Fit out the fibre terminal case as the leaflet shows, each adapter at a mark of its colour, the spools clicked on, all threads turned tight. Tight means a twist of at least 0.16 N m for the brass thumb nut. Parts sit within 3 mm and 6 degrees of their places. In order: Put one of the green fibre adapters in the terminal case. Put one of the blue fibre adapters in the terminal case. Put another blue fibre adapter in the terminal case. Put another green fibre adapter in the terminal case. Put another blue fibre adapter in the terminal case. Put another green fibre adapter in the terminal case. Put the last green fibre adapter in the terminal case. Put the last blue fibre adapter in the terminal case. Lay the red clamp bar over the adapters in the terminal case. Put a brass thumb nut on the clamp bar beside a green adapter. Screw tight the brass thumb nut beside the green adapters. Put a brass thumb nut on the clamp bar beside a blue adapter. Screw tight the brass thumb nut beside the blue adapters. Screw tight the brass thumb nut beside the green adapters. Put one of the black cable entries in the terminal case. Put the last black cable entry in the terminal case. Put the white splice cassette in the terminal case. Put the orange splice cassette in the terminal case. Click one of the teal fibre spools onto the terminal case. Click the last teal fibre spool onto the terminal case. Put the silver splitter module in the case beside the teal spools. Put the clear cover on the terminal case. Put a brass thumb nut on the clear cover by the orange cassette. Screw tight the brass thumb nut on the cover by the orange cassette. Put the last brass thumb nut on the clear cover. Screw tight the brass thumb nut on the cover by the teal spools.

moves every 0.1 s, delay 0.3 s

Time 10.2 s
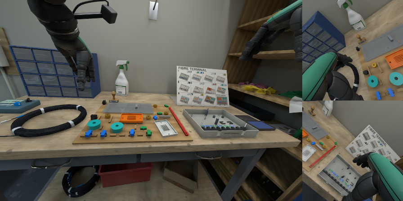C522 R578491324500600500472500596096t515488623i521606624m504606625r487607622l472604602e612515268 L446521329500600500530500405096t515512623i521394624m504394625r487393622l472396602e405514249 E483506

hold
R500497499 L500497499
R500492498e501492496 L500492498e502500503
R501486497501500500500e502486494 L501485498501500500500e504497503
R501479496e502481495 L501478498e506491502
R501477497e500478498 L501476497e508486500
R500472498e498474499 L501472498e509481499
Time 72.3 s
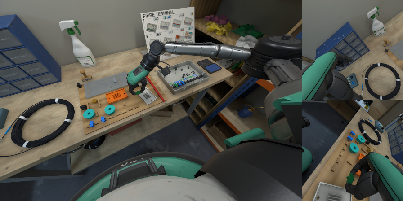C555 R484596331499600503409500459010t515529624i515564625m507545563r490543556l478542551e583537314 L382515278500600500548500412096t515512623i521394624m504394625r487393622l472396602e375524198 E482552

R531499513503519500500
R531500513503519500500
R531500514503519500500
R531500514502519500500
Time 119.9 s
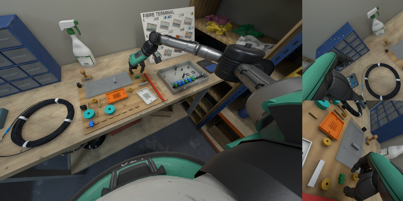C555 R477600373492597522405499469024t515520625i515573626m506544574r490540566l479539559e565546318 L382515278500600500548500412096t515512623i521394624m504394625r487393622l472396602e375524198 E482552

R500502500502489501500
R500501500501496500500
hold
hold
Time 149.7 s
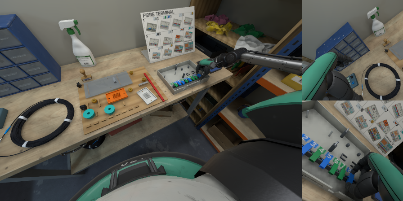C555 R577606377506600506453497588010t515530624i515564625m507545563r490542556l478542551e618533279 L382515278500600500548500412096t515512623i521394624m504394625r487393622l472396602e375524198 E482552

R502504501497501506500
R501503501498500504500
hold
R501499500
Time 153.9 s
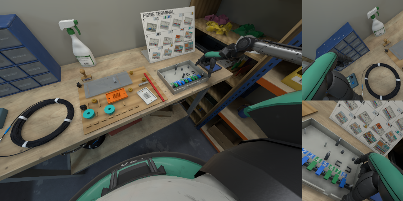C555 R577595377493600499453497588070t515489623i515605624m506543574r491541566l478539560e619531278 L382515278500600500548500412096t515512623i521394624m504394625r487393622l472396602e375524198 E482552

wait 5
R489500498500494500500t500506502i500490502
R479501496500487500500t500511501i500484500
R472502495501483499500t500513501i500484496
R472502495501483499500t500511500i500488490
R470501495501483500500i501489484
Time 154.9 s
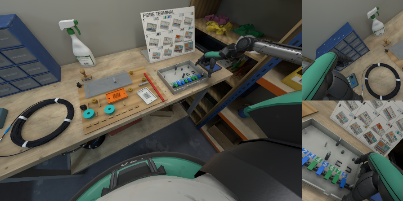C555 R577595377493600499453497588071t515488623i515605624m506543574r491541566l478539560e618532278 L382515278500600500548500412096t515512623i521394624m504394625r487393622l472396602e375524198 E482552

R471501495500483500500i501489487
R471502495500482500500t500500497i502490492
R471502495501482500500t500504493i501490498
R471502495501482500500t501510486i501495500
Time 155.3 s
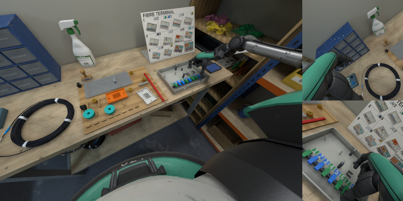C555 R566596374494600499433497575046t515503627i515584618m506543574r491541566l478539560e616534282 L382515278500600500548500412096t515512623i521394624m504394625r487393622l472396602e375524198 E482552

R470501495501483500500t500511484i500495500
R470501495501483500500t500510488i500496500
R471501495501483499500t500509494
R471502495500482500500t501510498i500498500e486506517
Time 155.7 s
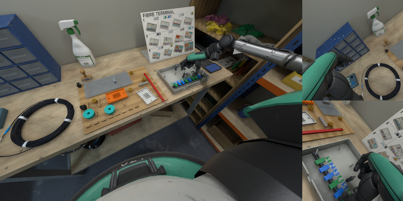C555 R552597372495600498415497552032t516509619i517570608m506543574r491541566l478539560e613537288 L382515278500600500548500412096t515512623i521394624m504394625r487393622l472396602e375524198 E482552

R470501495500482500500t501505500
R471501495501483500500t500501499i500496499m500500499r500500499l501500499
R471501495501483500500t500499500i500499500m500500501r499500500l501500500
R471502495501482500500t501503499i500501500
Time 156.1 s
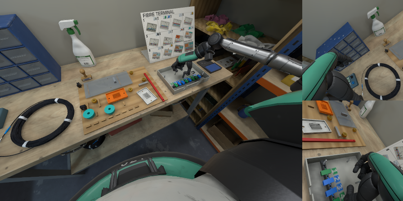C555 R540598369496600498404497529018t516522607i517566608m506543574r491541566l478539560e607541294 L382515278500600500548500412096t515512623i521394624m504394625r487393622l472396602e375524198 E482552

R470502495501482500500t501504500
R471502495501483500500t500501500i500499500
R471502495501483500500t500503499i501495498m500500498r500500499l500500498
R471502494501483500500t500501500i500499500m500500499r500500501l500500499
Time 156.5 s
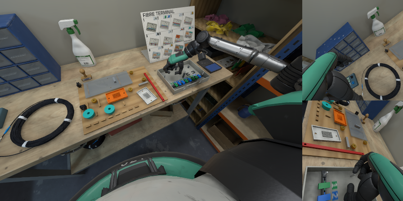C555 R528598367497600498400497504015t517524606i518565608m506543574r490541565l479539560e600544301 L382514278500600500548500412096t515512623i521394624m504394625r487393622l472396602e375524198 E482552

R471502495501483500500i499502500l500500501
R471504495501483501500i499503501m500500501r500500501l500500501e472503516
R473508495500483501500
R478514496500486500500
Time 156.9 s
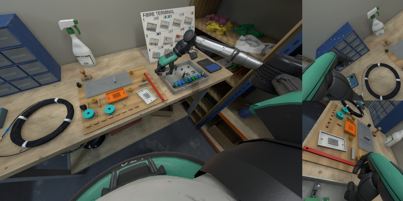C555 R517599365497600499402497482011t517527606i518563607m506543574r490541565l479539559e590547308 L382514278500600500548500412096t515512623i521394624m504394625r487393622l472396602e375524198 E482552

R484518497501490500500
R491512498501495500500
hold
R500500500
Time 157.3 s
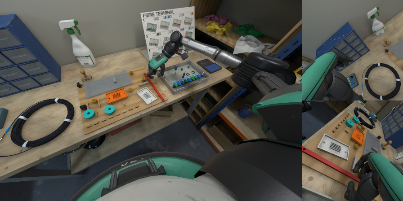C555 R505603363497600498410496457012t517528606i517566608m507543574r490540566l478539560e579549313 L382515278500600500548500412096t515512623i521394624m504394625r487393622l472396602e375524198 E482552

R501500500
hold
hold
R498504494
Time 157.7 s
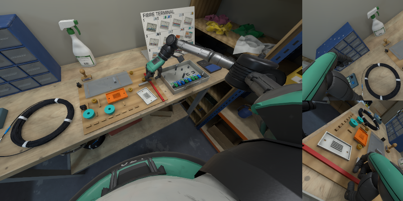C555 R502606362497600499412497453012t517528606i517566608m507543574r490540566l478539560e576551314 L382515278500600500548500412096t515512623i521394624m504394625r487393622l472396602e375524198 E482552

R497508488
R498511488
R499511493
R499512498
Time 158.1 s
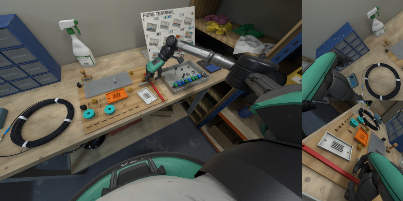C555 R502607361497600499412497453012t517528606i517566608m507543574r490540566l478539560e576551313 L382515278500600500548500412096t515512623i521394624m504394625r487393622l472396602e375524198 E482552

R499511500
R500506500
hold
hold
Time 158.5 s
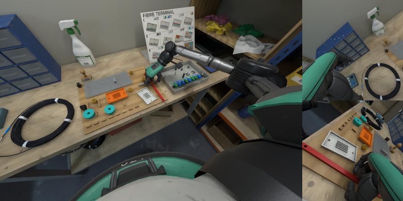C555 R501612358497600499412497453012t517528606i517566608m507543574r490540566l478539560e578553312 L382515278500600500548500412096t515512623i521394624m504394625r487393622l472396602e375524198 E482552

Rt500503500i500497500
R500500500t500505500i500495500
hold
Ri500495500
Rt500502500i500495500
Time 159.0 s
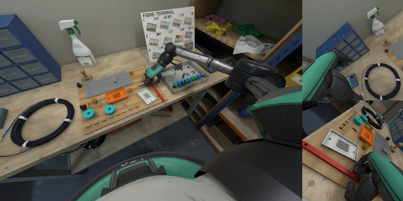C555 R501613358497600499412497453011t517528606i517565608m507543574r490540566l478539560e577554312 L382515278500600500548500412096t515512623i521394624m504394625r487393622l472396602e375524198 E482552

Ri500495500
Rt500502500i500495500
Rt500500499i500498499
Rt501504498i501495497m500500498r500500498l501500498
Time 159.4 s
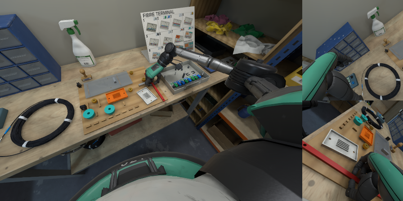C555 R501613358497600499412497453003t517533606i518559608m507543574r490540566l478539560e577554312 L382515278500600500548500412096t515512623i521394624m504394625r487393622l472396602e375524198 E482552

Rt501508495i502492494m500500497r500500497
Rt501510495i502491494m500500497l501500497
R500496500t501511495i502490495m500500497r500500497
R500492500m500500497r500500497l501500497
R500490500m500500497
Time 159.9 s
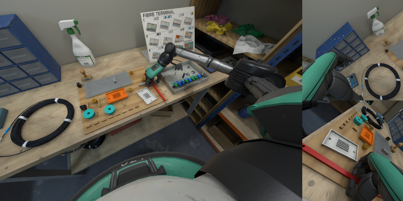C555 R501613358497600499412497453001t518534606i519557608m507543572r490540565l479539558e577554312 L382515278500600500548500412096t515512623i521394624m504394625r487393622l472396602e375524198 E482552

R500491499m500500497r500500497l500500498
R500491500i501489494m500500497l500500498
R500491500
R500494500m500500497r500501497l500501498
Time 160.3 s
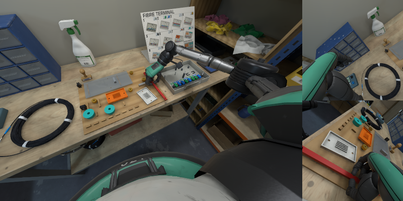C555 R501611358497600499412497453001t517534606i519557608m507543569r490540561l479539555e578553312 L382515278500600500548500412096t515512623i521394624m504394625r487393622l472396602e375524198 E482552

hold
hold
R503485501499503500500m500501498r500501499l500501499e506491500
R507471501499506500500
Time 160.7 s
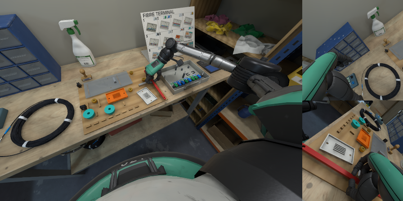C555 R501608358497600499412497453001t517534606i518557608m507543566r490540559l479540553e578552312 L382515278500600500548500412096t515512623i521394624m504394625r487393622l472396602e375524198 E482552

R515469502500512500500
R522478502500517500500i502489493m500501500r500501499l500501499
R526487503499519500500
R526493503499520501500
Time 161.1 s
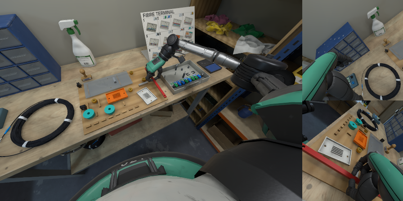C555 R502604358497600498411496455001t517534606i518557608m507544563r490541557l478541552e581549312 L382515278500600500548500412096t515512623i521394624m504394625r487393622l472396602e375524198 E482552

R525497503499520501500
R525498503500520500500
R525499503500520500500
R525499503500520500500
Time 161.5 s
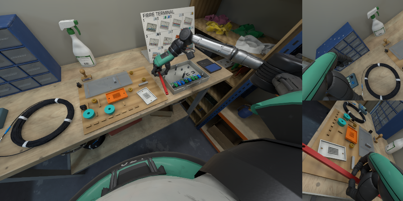C555 R511596360496600499403496477002t517534606i518557608m507545563r490542556l478542551e593546306 L382515278500600500548500412096t515512623i521394624m504394625r487393622l472396602e375524198 E482552

R525499503500519501500
R525500503500519501500
R525500504499520500500
R525500503499520500500
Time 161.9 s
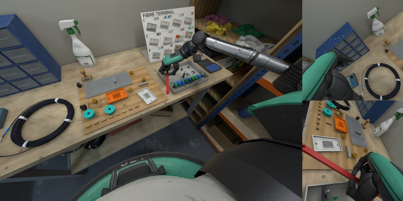C555 R523595361496600500401496510002t517534606i518557608m507545563r490542556l478542551e603543298 L382515278500600500548500412096t515512623i521394624m504394625r487393622l472396602e375524198 E482552

R525500503500520500500
R525500503500520500500
R525499503500520500500
R525500503500520501500
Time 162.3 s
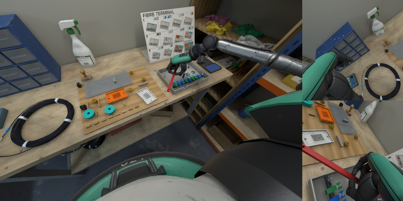C555 R532595363495600501406495535002t517534606i519557608m507545563r490542556l478542551e610539291 L382515278500600500548500412096t515512623i521394624m504394625r487393622l472396602e375524198 E482552

R525501503500520500500
R525502503500519500500
R525503503500519500500
R524506503500519500500
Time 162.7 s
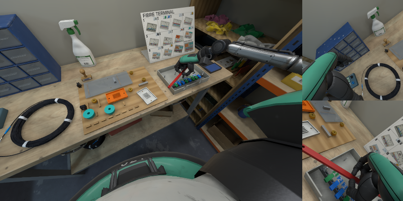C555 R543595365495600503423494563002t517534606i519557608m507545563r490542556l478542551e616535283 L382515278500600500548500412096t515512623i521394624m504394625r487393622l472396602e375524198 E482552

R520513502500517500500
R515518502500513500500
R508513501
R503505500500502500500
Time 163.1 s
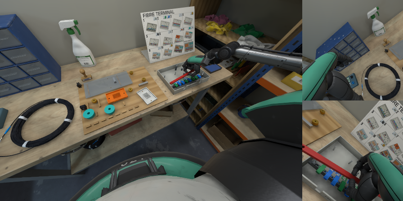C555 R554597366496600504443494582002t517534606i519557608m507545563r490542556l478542551e618532278 L382515278500600500548500412096t515512623i521394624m504394625r487393622l472396602e375524198 E482552

hold
hold
R504499502501502499500
R507499505501503498500
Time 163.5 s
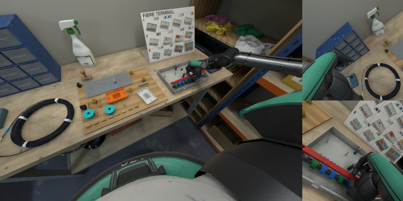C555 R558602367496600505453494588002t517534606i519557608m507545563r490542556l478542551e619532277 L382515278500600500548500412096t515512623i521394624m504394625r487393622l472396602e375524198 E482552

R506499504
hold
hold
hold
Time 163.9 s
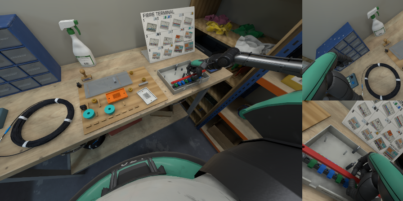C555 R559602368497600506455494589002t517534606i519557608m507545563r490542556l478542551e619532277 L382515278500600500548500412096t515512623i521394624m504394625r487393622l472396602e375524198 E482552

R500502500
R500504500499500500500
R500504500
R500502500
R500504499
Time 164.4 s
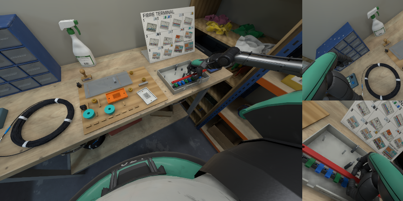C555 R560602368498600506456494589002t517534606i519557608m507545563r490542556l478542551e619532277 L382515278500600500548500412096t515512623i521394624m504394625r487393622l472396602e375524198 E482552

R500506499
R500508500
R500509500
R500509500
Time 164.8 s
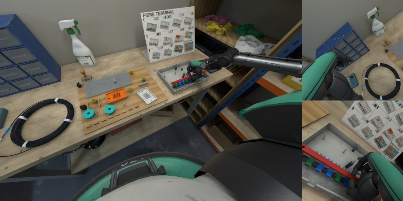C555 R560603368498600505456495590002t517534606i519557608m507545563r490542556l478542551e619532278 L382515278500600500548500412096t515512623i521394624m504394625r487393622l472396602e375524198 E482552

R500507500
R500504500
hold
hold
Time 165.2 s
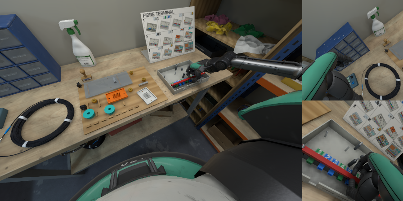C555 R560607368498600505456495589002t517534606i519557608m507545563r490542556l478542551e618533278 L382515278500600500548500412096t515512623i521394624m504394625r487393622l472396602e375524198 E482552

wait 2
Rt501508496i502492495
Rt500503499i500497499
Rt500499500i500501500
Rt500498500
Rt500497500i500502499
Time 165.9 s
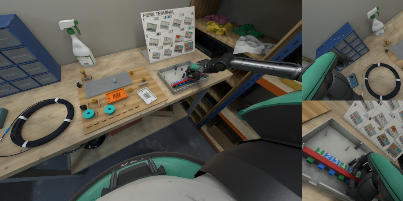C555 R560608368498600505456495589002t518534606i519557608m507545563r490542556l478542551e618534279 L382515278500600500548500412096t515512623i521394624m504394625r487393622l472396602e375524198 E482552

Rt500496500i500502499
Rt500493500i499507499m500499502r500499501l500499501
Rt500492501m500499505r500497503
Rt500491500i499505500m500498507r500498506l501498505
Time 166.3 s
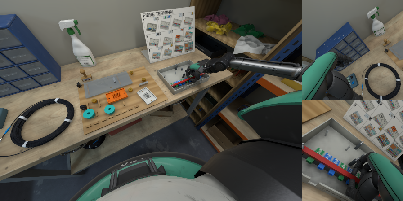C555 R560608368498600505456495589003t517534606i519558608m507545563r490542556l478542551e618534279 L382515278500600500548500412096t515512623i521394624m504394625r487393622l472396602e375524198 E482552

Rt499491500i499503500m500499507l501499504
R502501496m500500506l501499506
R502500495t499498499i500498499r500500505l501499505
R502499495t500501499i501497499r500500502l500500502
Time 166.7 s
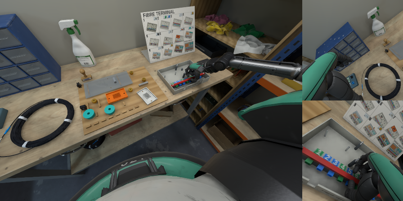C555 R560608369498600504456495590008t518531607i518565607m507544567r490540559l478541552e618534279 L382515278500600500548500412096t515512623i521394624m504394625r487393622l472396602e375524198 E482552

R502497496i500498500r500500502l500500501
R502494497t500497500i500502501r500500501l500500501
R501489498t499494501i499505501m500500501
R501485498t499493501
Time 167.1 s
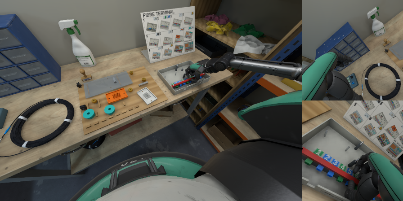C555 R560608368498600504456496590009t518530607i518564607m507544573r490540565l479539559e618533279 L382515278500600500548500412096t515512623i521394624m504394625r487393622l472396602e375524198 E482552

R500482499t499495500
R500479501t500499499i500501500
R500479501
R500481500
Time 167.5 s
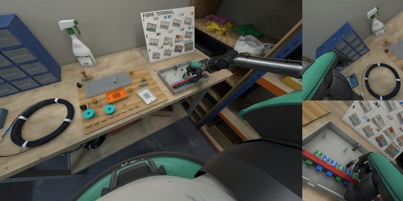C555 R561604368498600505456495590015t517526607i517568608m507544574r490540566l479539560e619532278 L382515278500600500548500412096t515512623i521394624m504394625r487393622l472396602e375524198 E482552

R499488500
hold
R500499500
hold
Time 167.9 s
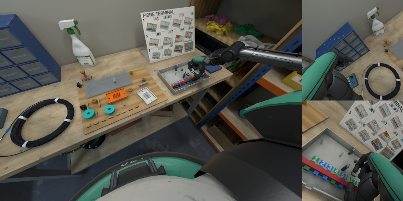C555 R560596368498600505456495590016t517525606i517568608m507544574r490540566l479539560e620530276 L382515278500600500548500412096t515512623i521394624m504394625r487393622l472396602e375524198 E482552

hold
Rt500498504i500504506m499500504
Rt500488514i500516515m498505523
Rt502476518i502528517m498528544
Rt501469513i505530510m501552545
Rt499475504i504519501m504553528
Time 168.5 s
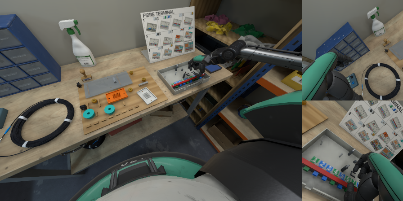C555 R560595368498600505456495589018t517524608i517571612m506543577r490540566l479539560e620530276 L382515278500600500548500412096t515512623i521394624m504394625r487393622l472396602e375524198 E482552

Rt497486499i504508499m501538508
Rt497493498m500518500
Rt498497499i502501500
hold
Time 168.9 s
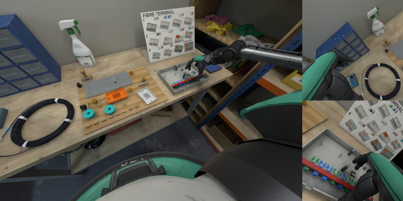C555 R560595368498600505456495590092t518492624i522604625m507594626r490540566l479539560e620530276 L382515278500600500548500412096t515512623i521394624m504394625r487393622l472396602e375524198 E482552

hold
Rm500501500
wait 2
R498500500t500502501i500499500m500499500
R490500498t500511502i500494501m500494500
R481501495t500517501i500489501m500488500
R471502493500501500500t500514501i500486501m500488500
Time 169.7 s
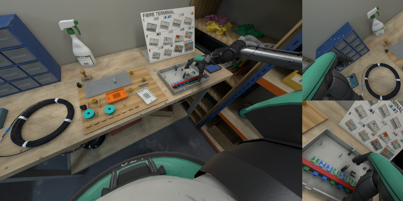C555 R560595368498600505456495589096t515488623i524606624m506606625r490540566l479539560e620530276 L382515278500600500548500412096t515512623i521394624m504394625r487393622l472396602e375524198 E482552

R464502491499502500500t500510500i500488500m500488500
R460501490499502499500t500510500i500489500m500488500
R458502490499502499500t500514500i500489500m500488500
R456502489i500488500m500488500e487512522
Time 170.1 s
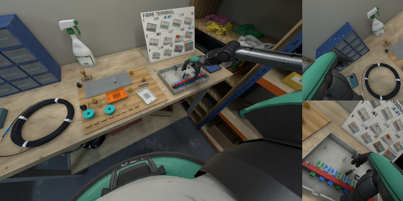C555 R553596366498600505456495590077t515503625i524595626m506596625r490540566l479539560e619532278 L382515278500600500548500412096t515512623i521394624m504394625r487393622l472396602e375524198 E482552

R455502489499502500500t500509500i500488500m500488500e485510524
R455502489t500501500i500499500m500498500
R455503489499502499500t501508498i499496499m500496499r500501498l500500498
R455503489499502499500t500502500i500498500m500497500r500500501l501500500
